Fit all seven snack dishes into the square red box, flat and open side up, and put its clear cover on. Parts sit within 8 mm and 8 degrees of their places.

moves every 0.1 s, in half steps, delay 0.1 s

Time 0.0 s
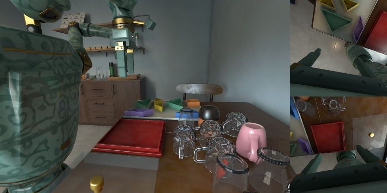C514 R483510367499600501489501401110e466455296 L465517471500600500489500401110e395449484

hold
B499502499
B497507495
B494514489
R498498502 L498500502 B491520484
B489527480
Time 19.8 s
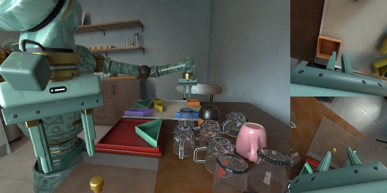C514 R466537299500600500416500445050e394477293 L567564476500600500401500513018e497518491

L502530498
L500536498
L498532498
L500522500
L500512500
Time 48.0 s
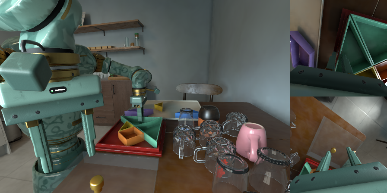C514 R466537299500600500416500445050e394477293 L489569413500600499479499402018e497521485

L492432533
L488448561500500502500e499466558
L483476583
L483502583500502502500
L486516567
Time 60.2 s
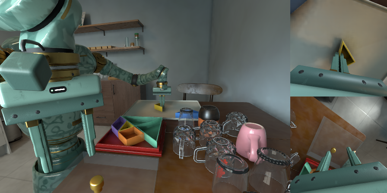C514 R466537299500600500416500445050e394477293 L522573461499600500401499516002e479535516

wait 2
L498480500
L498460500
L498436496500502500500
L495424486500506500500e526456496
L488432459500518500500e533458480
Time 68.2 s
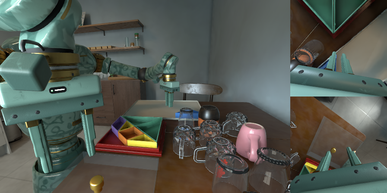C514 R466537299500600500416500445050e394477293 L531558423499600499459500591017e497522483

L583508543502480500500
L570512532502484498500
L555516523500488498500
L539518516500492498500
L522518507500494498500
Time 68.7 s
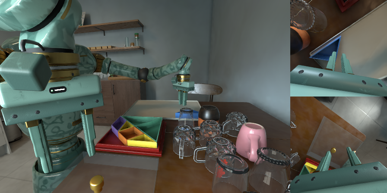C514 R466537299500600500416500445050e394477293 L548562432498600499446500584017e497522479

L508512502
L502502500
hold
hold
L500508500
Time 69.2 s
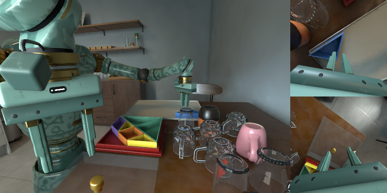C514 R466537299500600500416500445050e394477293 L550563432499600499445500584017e497523479

L500520500500500498500
L500530500
L500536500
L500532500
L498522500
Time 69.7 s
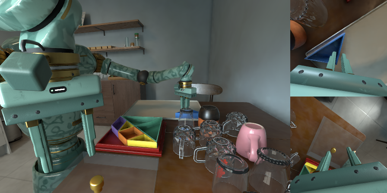C514 R466537299500600500416500445050e394477293 L550572432500600499445500584017e495527478

L498512500
L498506500
hold
hold
L500498500500502500482
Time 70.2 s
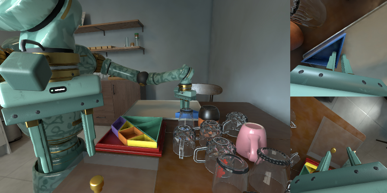C514 R466537299500600500416500445050e394477293 L550573432500600499445501584017e495528478

hold
hold
hold
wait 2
L498480500
L498458500500498498500
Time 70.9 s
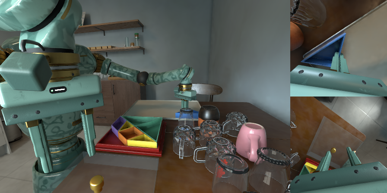C514 R466537299500600500416500445050e394477293 L550572432500600499446500584003e495527478

L494434500500496498500
L484422499500492500500
L464432494500480500500
L443452489500468500500
L433474488500462502500
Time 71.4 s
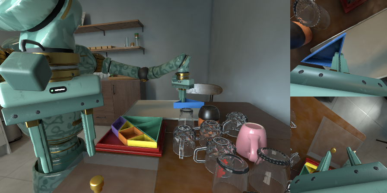C514 R466537299500600500416500445050e394477293 L541555430501600500432501573003e497520484

L433488486500462502500
L433496484498462502500
L433498482498462502500
L433498480500462502500
L435498478500462500500
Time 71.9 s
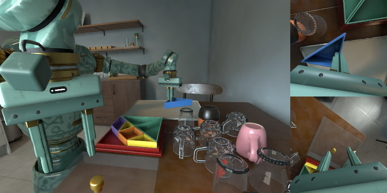C514 R466537299500600500416500445050e394477293 L525555426500600500413500549003e497517490

L438498476498462500500
L438498476498462502500
L438498474500462502500e503492490
L440498472500462500500
L442500469500464500500
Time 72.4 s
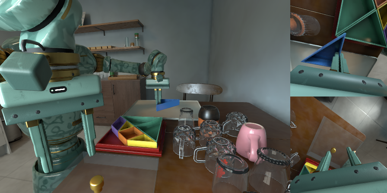C514 R466537299500600500416500445050e394477293 L508555418500600501401500512003e498514488

L444498469498464500500
L446498467498464500500
L448498465500462500500
L448498465500462500500
L450496463500464500500
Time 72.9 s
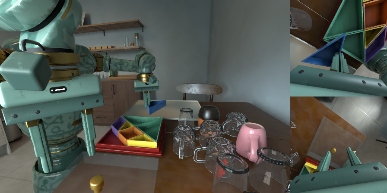C514 R466537299500600500416500445050e394477293 L495555410500600501402500481003e500509481

L450496461498464500500
L452498461498462500500
L453498459500462500500e499490452
L453498459500464500500
L455498457500464500500
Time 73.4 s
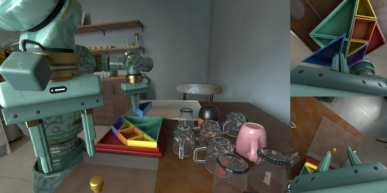C514 R466537299500600500416500445050e394477293 L481555398499600501416500446003e500505468

L455498455498462500500
L457498452498462500500
L457498450500464500500
L459498448500464500500
L461498448498464500500e481490443
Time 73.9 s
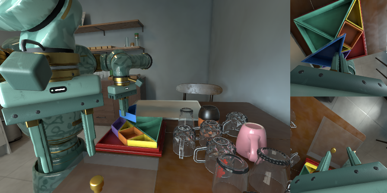C514 R466537299500600500416500445050e394477293 L471555385498600501436500423003e497499453

L463498448498464500500e479492443
L463500446500464500500e475490443
L465504444500464500500
L467506448498466500500
L473512456498472500500
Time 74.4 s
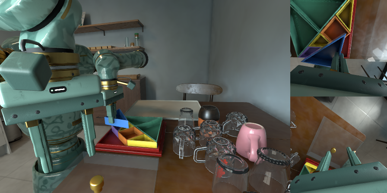C514 R466537299500600500416500445050e394477293 L462556371498600501465500406003e490497438

L480514461500476498500
L486514473500484498500
L491512485500490500500
L494508494
hold
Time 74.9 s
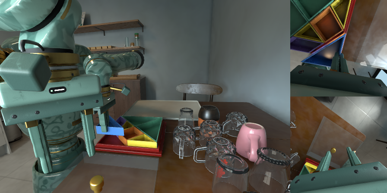C514 R466537299500600500416500445050e394477293 L459560364498600501479500402003e486498431

L500500500
L500500502
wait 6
L500498502
hold
hold
hold
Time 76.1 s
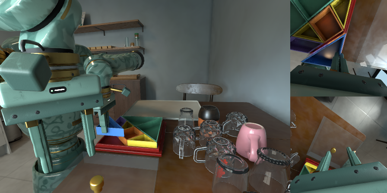C514 R466537299500600500416500445050e394477293 L459560364498600500478500402003e486499431

L498504502500498498500
L500510502
L500518502
L500522500498500500500
L502522502
L504520506500500500500
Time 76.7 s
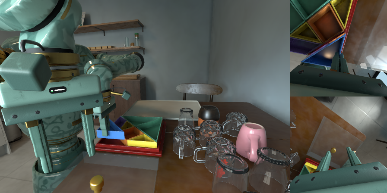C514 R466537299500600500416500445050e394477293 L459565364499600499479499402003e486502432

L504520504
L500518502
L498518500
L498514502
L500508502
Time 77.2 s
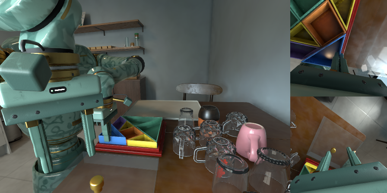C514 R466537299500600500416500445050e394477293 L460571365499600500479499402003e486505432

L500506500500500500515
hold
hold
hold
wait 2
L498480502
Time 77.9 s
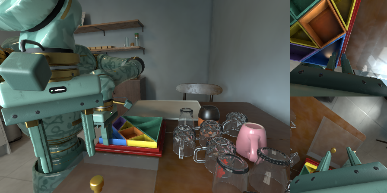C514 R466537299500600500416500445050e394477293 L460572365499600500479500402018e486506432

L500460502
L505438510e511466511
L511428521
L527432542
L542444566500500500540
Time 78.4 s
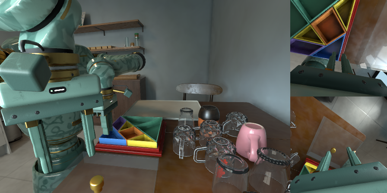C514 R466537299500600500416500445050e394477293 L462558368499600500479499402018e490496437

L551464581500500500540
R500502502 L557482587500500500524
R503512512 L557494589e534504598
R503526522 L558498591e526508597
R506542536 L558500591e518508595
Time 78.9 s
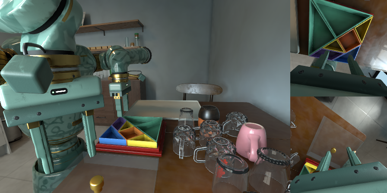C514 R466539300500600500416500445050e395478293 L476552390499600498479498402059e499493462

R509552544 L558500591e512508599
R509552544 L558502593
R508548536500502498500 L558502593
R506536526 L558502591
R501526518 L558500591
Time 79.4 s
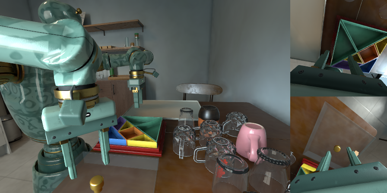C514 R469552310500600500416500446050e400483293 L491552414499600498479498402059e499495489

R500512508e504498502 L556500591
L555500589502500500500
R500498500 L555500587
L553500581
L542500570
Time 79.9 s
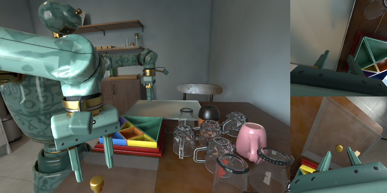C514 R469555312501600500416501446050e401483294 L506552437499600498479498402059e492498511

L533500556
L527500542502500500500
L518500529
L509498513
hold
